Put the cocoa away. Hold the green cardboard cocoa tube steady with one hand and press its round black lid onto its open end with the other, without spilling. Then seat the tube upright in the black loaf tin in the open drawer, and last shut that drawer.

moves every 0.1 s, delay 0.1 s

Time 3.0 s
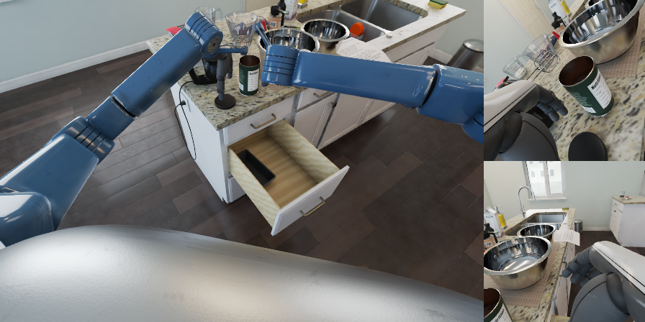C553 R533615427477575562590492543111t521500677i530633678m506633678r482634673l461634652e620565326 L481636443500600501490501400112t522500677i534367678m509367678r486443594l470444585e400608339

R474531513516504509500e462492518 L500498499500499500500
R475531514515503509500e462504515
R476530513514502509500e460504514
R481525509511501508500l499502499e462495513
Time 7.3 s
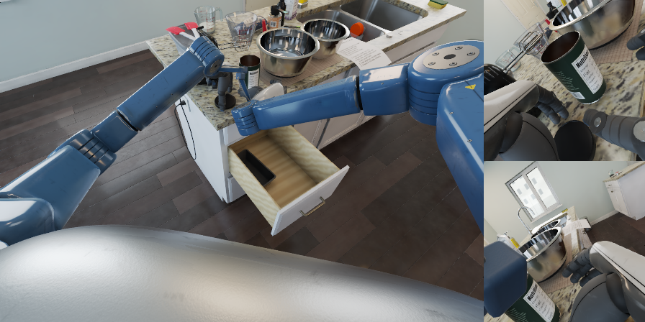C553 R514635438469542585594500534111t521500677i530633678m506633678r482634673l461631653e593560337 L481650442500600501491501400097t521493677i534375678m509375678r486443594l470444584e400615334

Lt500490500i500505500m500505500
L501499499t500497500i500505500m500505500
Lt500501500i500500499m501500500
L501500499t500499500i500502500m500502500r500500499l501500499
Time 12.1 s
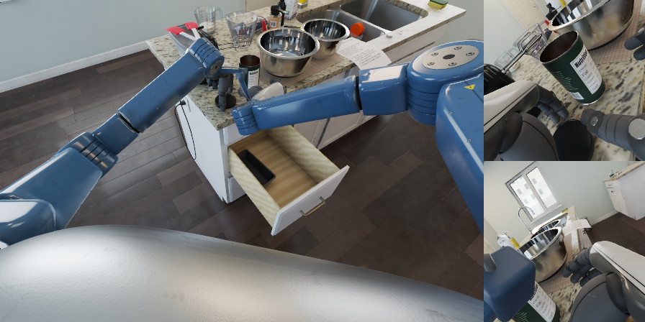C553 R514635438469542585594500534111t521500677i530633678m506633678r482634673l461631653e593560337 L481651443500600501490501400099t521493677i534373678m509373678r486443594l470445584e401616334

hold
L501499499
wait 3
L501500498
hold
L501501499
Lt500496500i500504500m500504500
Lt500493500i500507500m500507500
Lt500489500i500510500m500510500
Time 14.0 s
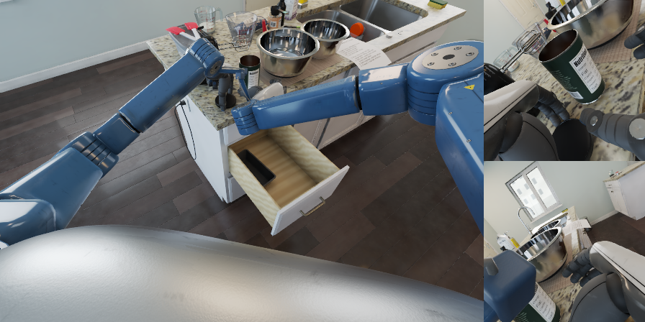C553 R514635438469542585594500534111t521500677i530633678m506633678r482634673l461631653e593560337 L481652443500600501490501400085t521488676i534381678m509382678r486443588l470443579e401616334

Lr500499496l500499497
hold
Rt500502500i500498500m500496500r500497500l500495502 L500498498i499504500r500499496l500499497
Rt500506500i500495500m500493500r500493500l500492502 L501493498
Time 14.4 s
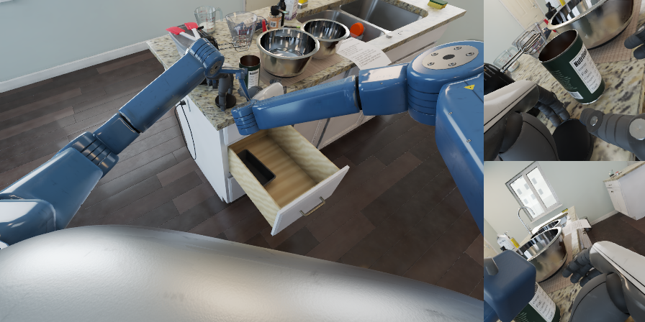C553 R514635438469542585594500534111t521500677i530633678m506633678r482634673l461631653e593560337 L481652443500600501490501400085t521488677i534382678m509382678r486442583l470442575e401616334

Rt500509500i500491500m500490500r500490500l500489501 L501483499
Rt500511500i500490500m500489500r500489500l500490500 L503470500500501500500t500491500m500503500r499498498l500499499
Rt500510500i500490500m500489500r500489500l499490499 L504459502500503500500
Rt500510500i500490500m500489500r500489500l499496500 L506453503500505501500
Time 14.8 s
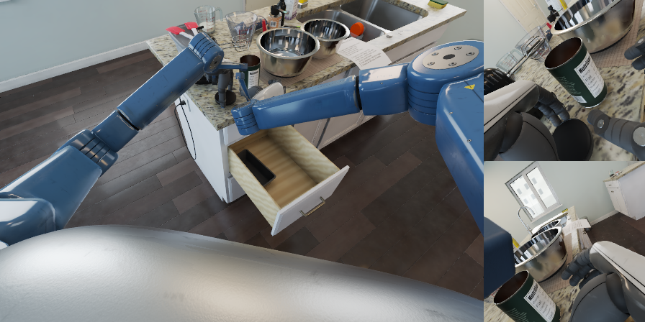C553 R514635438469542585594500534093t522509677i530624678m506623678r482624673l462619655e593560337 L482646443501600501490501401084t521487677i534381678m509382678r486441580l469441573e401614335

R500499503t500510500i500489500m500489500r500489500l500496500 L507450503500506501500
R498501510t500510500i500490500m500495500r500495500l500498500 L507449504500506500500
R494502519t500503500i500496500m500496500r500495500 L507449505500506500500e510473519
R492503527t500503500i500497500 L509450506499507500500
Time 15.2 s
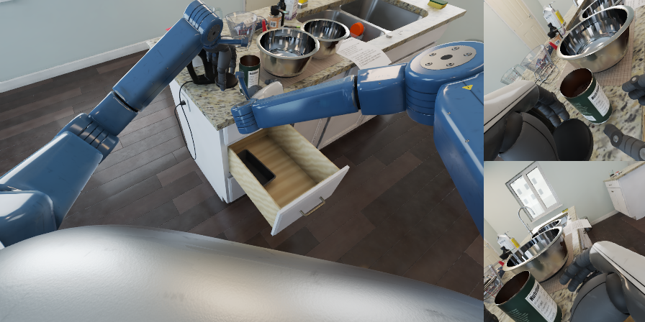C553 R514635440469542585594500534068t522521677i530611678m506610678r482611673l461612655e591561337 L484626445500600502482502402084t521487677i534381678m509382678r486440580l469440572e403606342

R490503532t500500499i500498500 L512458508499509500500
R490502533t500506499i500495499m500498499 L517472512500513500500
R490500529t500502500i500499500m500499500 L520487515500516500500
R491499524 L523496517501518500500
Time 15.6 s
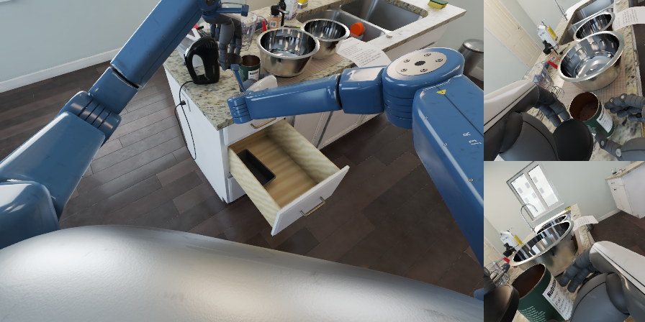C553 R509637454469542585594500534062t522524676i530608678m506608678r482609673l461611655e582564338 L489609449500600500469500405084t521487677i534381678m509382678r486440580l469440572e408595348

R495499517e483517500 L524502518501518499500
R496499510e488518499 L525504519501518499500
R499499505e493514498 L524505518501517499500
L522504516502515499500
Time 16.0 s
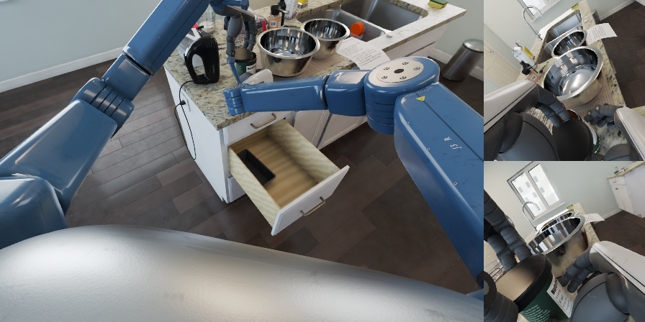C554 R506637462469543585594500534062t522525677i530608678m506608678r482609673l461611655e576568338 L498610457499600500444499417084t521487677i534381678m509382678r486440580l469440572e418590353

L517504512502511499500
L511502507501507499500
L506501503501504499500
Rt499500500
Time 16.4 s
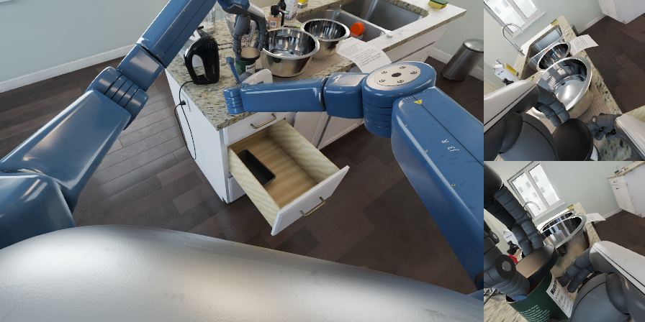C554 R506638463469542585594500534062t522525677i530608678m506607678r482609673l461611655e576570338 L505612463500600500430500428084t521487677i534381678m509382678r486440580l469440572e427586356

hold
hold
hold
hold
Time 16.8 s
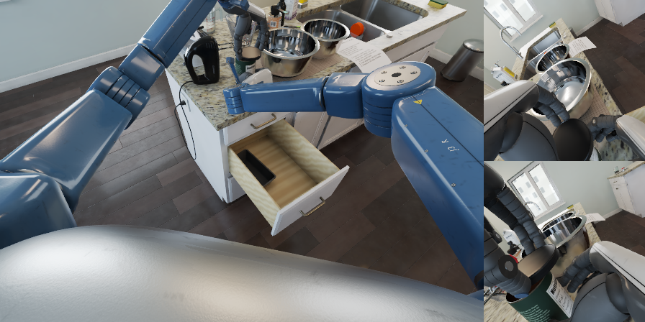C554 R506638463469542585594500534062t521525677i530608678m506607678r482609673l461611655e576570338 L506612464500600501429501429084t521487677i534381678m509382678r486440580l469440572e427586356

hold
Rt500497500i500503500m500504500r500503500l500503500
Rt501493500i500506500m500507500r500507500l500507500
Rt501489500i500510500m500510500r500510500l501506500
Rt500489500i500511500m500511500r500511500l501509500
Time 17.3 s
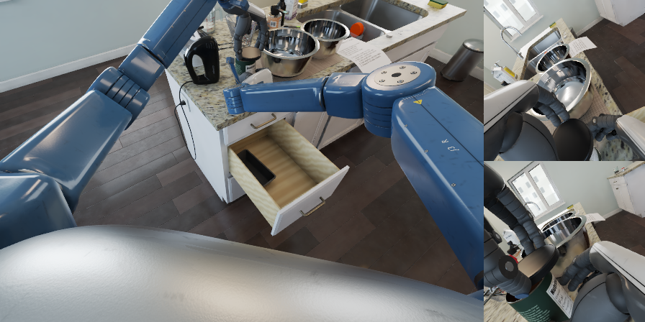C554 R506638463469542585594500534071t521521677i530612678m506613678r482613673l461616655e576570338 L506612464501600501429501429084t521487677i534381678m509382678r486440580l469440572e427586356

Rt500492500r500508500l501504501
hold
Rl500502500
Rl499504499
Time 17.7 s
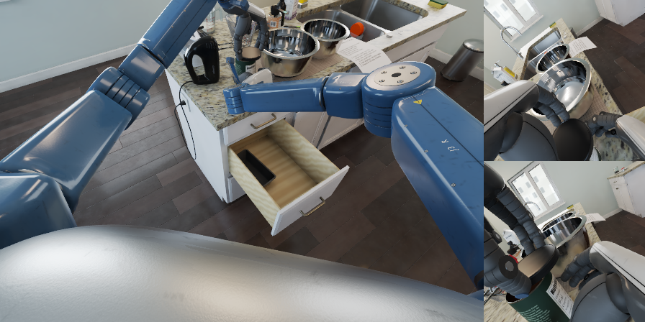C554 R506638463469542585594500534089t521511677i530621678m506622678r482623673l462622656e576570338 L506612464501600501429501429084t521487677i534381678m509382678r486440580l469440572e427586356

R500499500t500497500i500503500m500503500r500503500l500502500
R498499503t500495500i500505500m500505500r500505500l500502500
R497498507t500496500l500502500
R495498511l500505499
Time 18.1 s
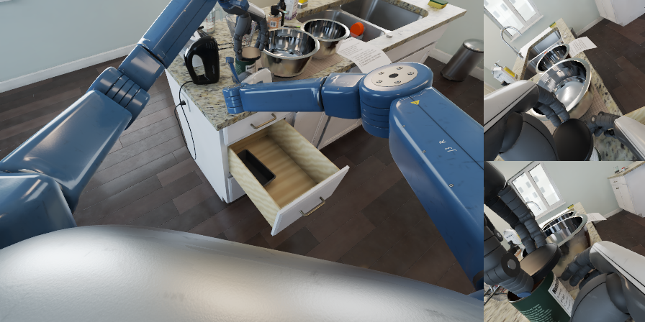C554 R505638464469542585594500534096t521508677i530625678m506625678r482626673l461626655e575570338 L506612464501600501430501429084t521487677i534381678m509382678r486440580l469440572e427586356

R495498513
R495498513l500503499e480513499
R496498511t500503500i500498500m500496500r500497500l500497501
R498499507t500504500i500497500r500495500
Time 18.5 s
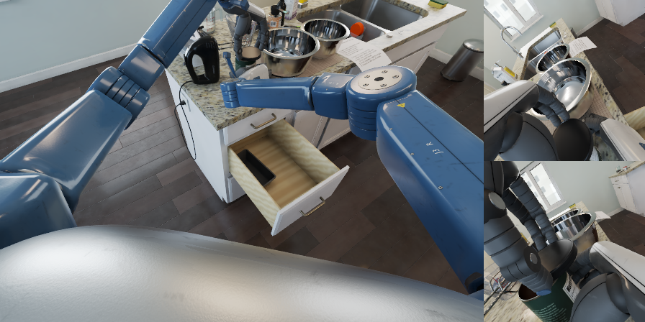C554 R503637470469542585594500534099t521506677i530626678m506626678r482627673l461630654e569572338 L506612464501600501430501429084t521487677i534381678m509382678r486440580l469440572e427586356

R499498503t500504500m500496500
Rt500501500i500501500m500499500r500498500
Rt500505500i500498500m500498500
Rt500502500m500498500r500498500l500498500
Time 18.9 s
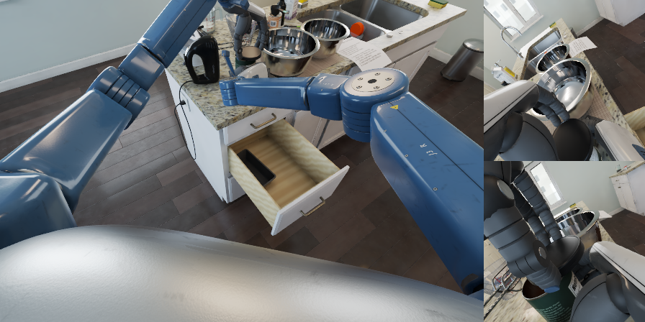C554 R502637472469542585594500534092t522510677i530624678m506622678r482623673l461626655e566573338 L506612464501600501430501429084t521487677i534381678m509382678r486440580l469440572e427586356

Rt500505500i500494500m500495500r500495500l500495500
Rt500506500i500493500m500492500r500491500l500492500
R501498498t500509500i500490500m500490500r500490500l500490500
Rt500510500i500489500m500501500r500495500l500496500
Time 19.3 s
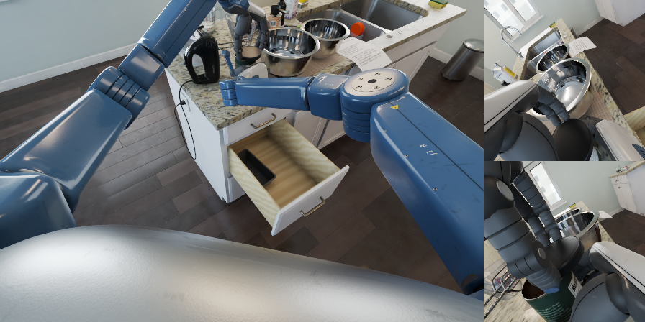C554 R502637472469542585594500534081t522516677i530617678m506618678r482616673l461619655e566573338 L506612464501600501429501429084t521487677i534381678m509382678r486440580l469440572e427586356

Rt500504500i500499500m500498500r500499500l500498500
Rt500511499i500497499m500497499r500499500l500499500
Rt500516498i500494499m500494499r500498500
Rm500494499
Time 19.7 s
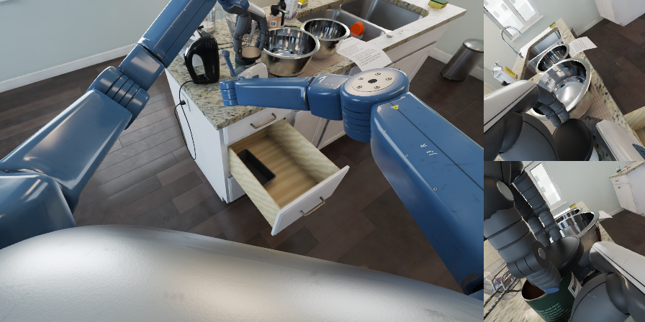C554 R502637472469542585594500534078t522517677i530615678m506617678r482615673l461614655e566573338 L506612464501600501430501429084t521487677i534381678m509382678r486440580l469440572e427586356

Rt501516498i500492499m500493499l500498500
hold
hold
Rt500516499m500493499
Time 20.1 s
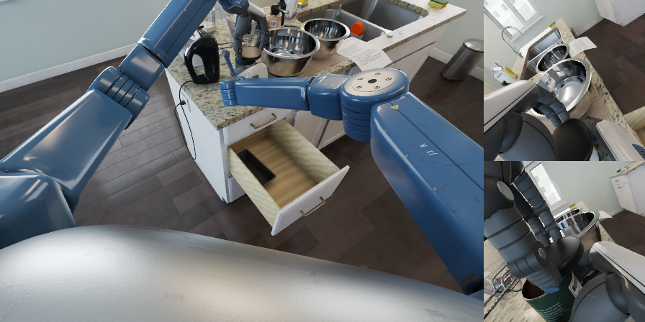C554 R502637472469542585594500534076t522518676i530614678m506617678r482615673l461612655e566573338 L506612464501600501430501429084t521487677i534381678m509382678r486440580l469440572e427586356

hold
hold
hold
hold
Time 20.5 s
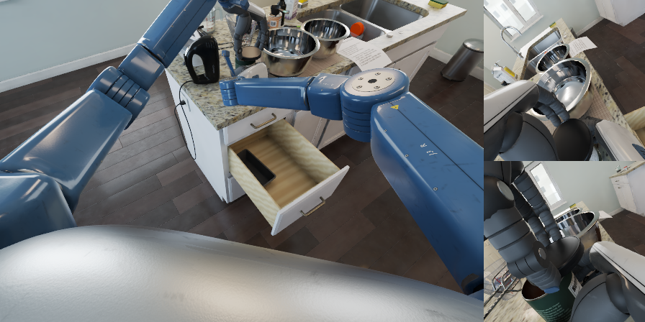C554 R502637472469542585594500534076t522518677i530614678m506617678r482615673l461612655e566573338 L506612464501600501430501429084t521487677i534381678m509382678r486440580l469440572e427586356

R502497498
hold
hold
hold
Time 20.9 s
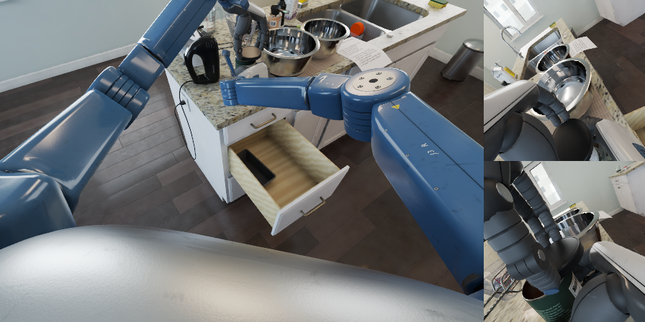C554 R502637472469542585594500534076t522518677i530614678m506616678r482614673l461612655e566573338 L506612464501600501430501429084t521487677i534381678m509382678r486440580l469440572e427586356

hold
hold
hold
R502498495
R504498491
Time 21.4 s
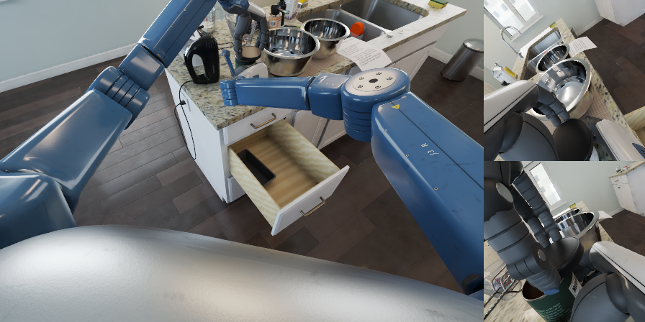C554 R502637472469542585594500534076t521518677i530614678m506616678r482614673l461612655e566573338 L506612464501600501429501429084t521487677i534381678m509382678r486440580l469440572e427586356

R506498487
R507498485
R507498485
R506498486
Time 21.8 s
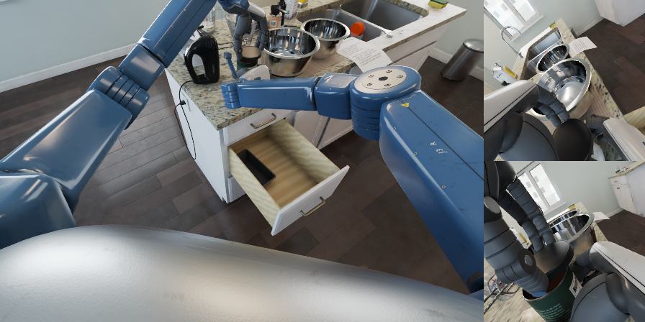C554 R504637468469542585594500534076t521518677i530614678m506616678r482614673l461612655e571572338 L506612464501600501429501429084t521487677i534381678m509382678r486440580l469440572e427586356

R504499489e504498499
R503499492
R502498495
hold
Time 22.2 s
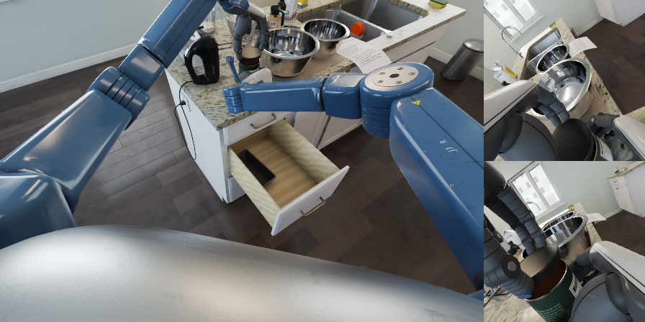C554 R506638463469542585594500534076t521518677i530614678m506616678r482615673l461612655e575570338 L506612464501600501429501429084t521487677i534381678m509382678r486440580l469440572e427586356

hold
hold
L501499498
L501501498
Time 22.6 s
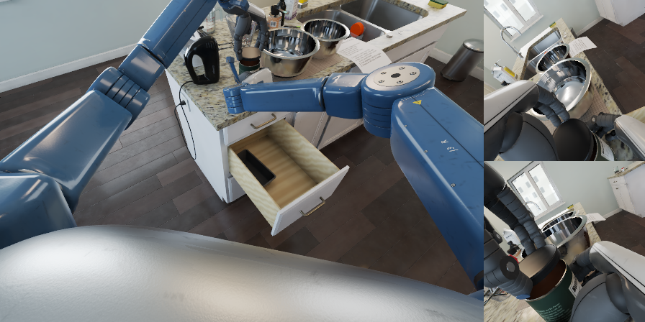C554 R506638463469542585594500534076t521518677i530614678m506616678r482614673l461612655e576570338 L506612464501600501429501429084t521487677i534381678m509382678r486440580l469440572e427586356

L500503497
L500504497
L500504497
L501504497
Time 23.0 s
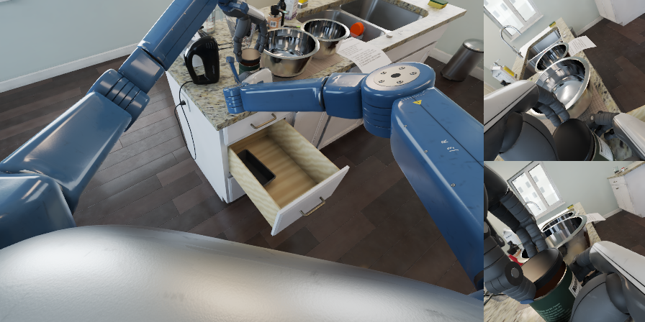C554 R506638463469542585594500534076t521518677i530614678m506616678r482614673l461612655e576570338 L505614464501600501430501429084t521487677i534381678m509382678r486440580l469440572e427587355

L501505498
L501505498
L501505498
L501504498
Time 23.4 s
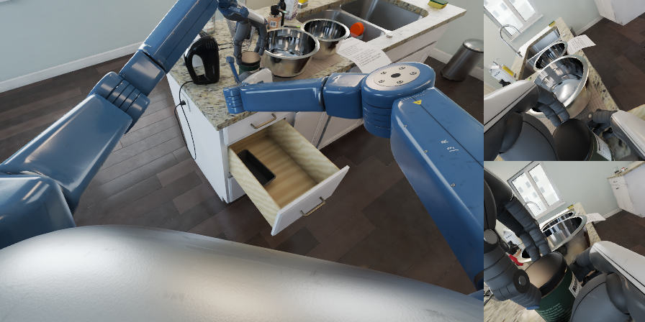C554 R506638463469542585594500534076t521518677i530614678m506616678r482614673l461612655e576570338 L505617463501600501430501429084t521487677i534381678m509382678r486440580l469440572e426588355

L501504498
L501504498
L501504498
L501504498
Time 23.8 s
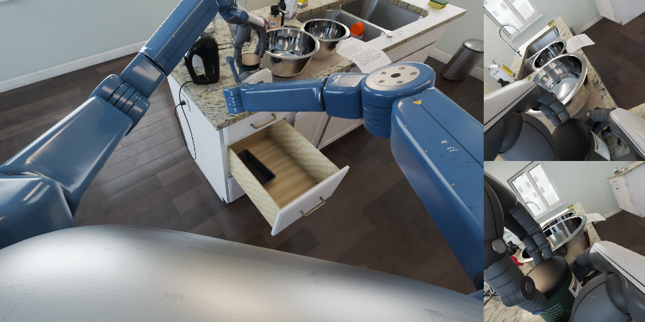C554 R506638463469542585594500534076t521518677i530614678m506616678r482614673l461612655e576570338 L505619463501600501430501429084t521487677i534381678m509382678r486440580l469440572e426590354

L501498498
hold
hold
Rt502517498
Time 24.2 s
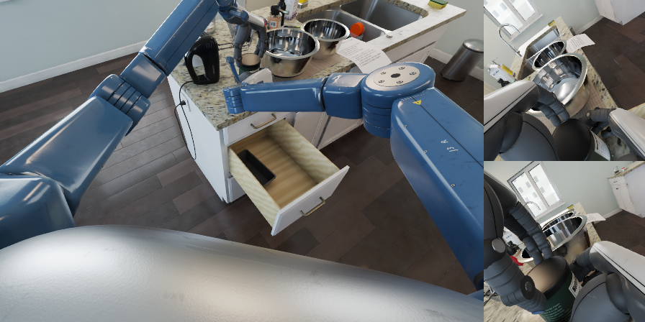C554 R506638463469542585594500534076t521518677i530614678m506616678r482614673l461612655e576570338 L505619463500600501430501429084t521487677i534381678m509381678r486440580l469440572e426590355

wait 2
L501501498
L501503498
L500504498
L500505498
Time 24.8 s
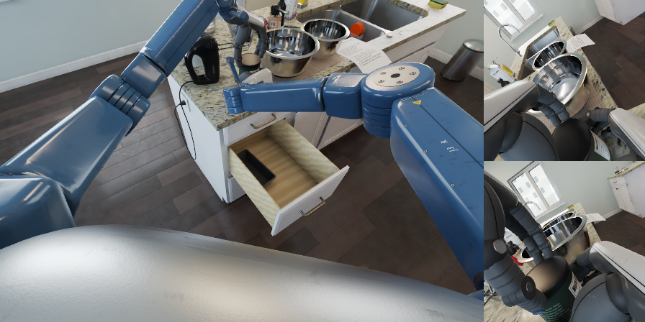C554 R506638463469542585594500534076t522518677i530614678m505616678r482614673l461612655e576570338 L506619463501600501430501429084t520487677i534381678m509381678r486440580l469440572e426590355

L501505499t502492500m500504499r500499499
hold
hold
hold
